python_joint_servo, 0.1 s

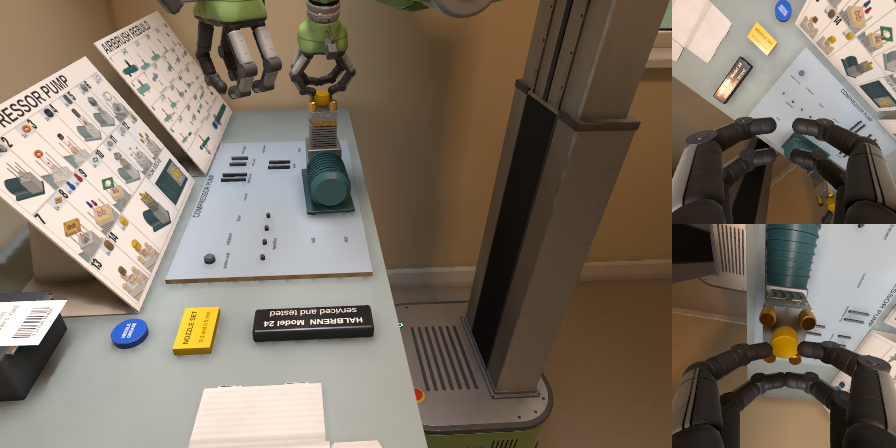R joints -35 -35 77 66 103 150 135, 376 -65 1009, 4 -25 -97, 98 21 -1, 24, tips 18 -18 131, 18 21 131, -18 6 130, -18 -5 131. L joints 6 -16 83 50 107 162 -128, 490 239 1096, 0 0 -100, 65 -76 0, 15, tips 19 15 131, 18 -16 131, -18 -15 130, -18 15 130. Torso joints 844. Base. Camera 389 846 1278, -4 -83 -55, -100 5 0
right.servo_j([-0.605, -0.609, 1.343, 1.154, 1.797, 2.626, 2.359])
right.gripper.move(0.024)
right.move_thumb(0.018, -0.018, 0.131)
right.move_index(0.018, 0.021, 0.131)
right.move_middle(-0.018, 0.006, 0.130)
right.move_ring(-0.018, -0.005, 0.131)
left.servo_j([0.099, -0.274, 1.452, 0.878, 1.870, 2.835, -2.236])
left.gripper.move(0.015)
left.move_thumb(0.019, 0.015, 0.131)
left.move_index(0.018, -0.016, 0.131)
left.move_middle(-0.018, -0.015, 0.130)
left.move_ring(-0.018, 0.015, 0.130)
torso.move(0.844)
base.move(0.000, 0.000, 0.000)

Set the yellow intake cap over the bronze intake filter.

right.servo_j([-0.605, -0.594, 1.302, 1.172, 1.818, 2.603, 2.380])
right.gripper.move(0.009)
right.move_thumb(0.018, -0.012, 0.128)
right.move_index(0.018, 0.010, 0.126)
right.move_middle(-0.018, -0.002, 0.126)
right.move_ring(-0.018, 0.003, 0.126)
